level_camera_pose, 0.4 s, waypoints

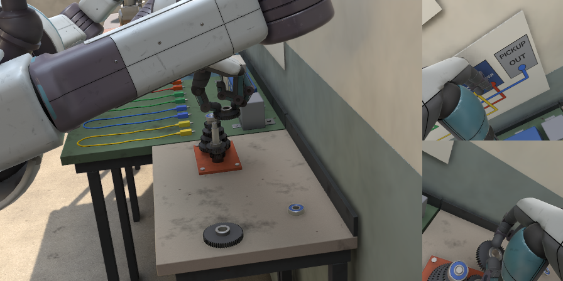R -5 441 1196, 7 100 4, 100 -7 -5, 9, tips 24 37 133, 28 77 136, 9 56 79. L 38 228 1499, 0 100 0, -99 0 -16, 119, tips 21 13 152, 30 -130 154, 6 -130 154. Camera 563, -4 39 92, 100 9 0
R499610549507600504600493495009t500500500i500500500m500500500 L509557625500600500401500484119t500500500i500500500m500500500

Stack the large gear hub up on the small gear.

R491611546505600505599494511000t502515493i502485491m500500501
